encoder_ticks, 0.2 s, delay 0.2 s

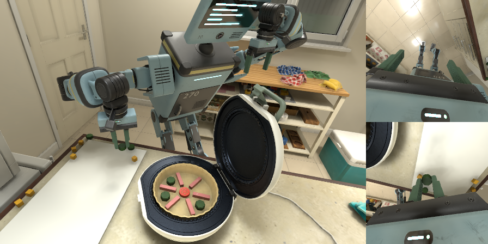R joints -42 85 90 116 -81 107 36, 350 -499 119, 1 3 -100, -23 -97 -3, 25. L joints 157 29 -82 105 132 -105 84, 351 100 311, 0 0 -100, 0 -100 0, 110. Torso joints 393. Base. Camera 896 -635 571, -69 48 -55, 53 84 7
1574,3015,3069,3365,1123,3270,2456,25,3838,2380,1115,3244,3546,855,3005,110,393,0,0,2048

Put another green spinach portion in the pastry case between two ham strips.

1569,3187,3019,3276,1144,3186,2539,16,3838,2380,1115,3244,3546,856,3005,110,393,0,0,2048
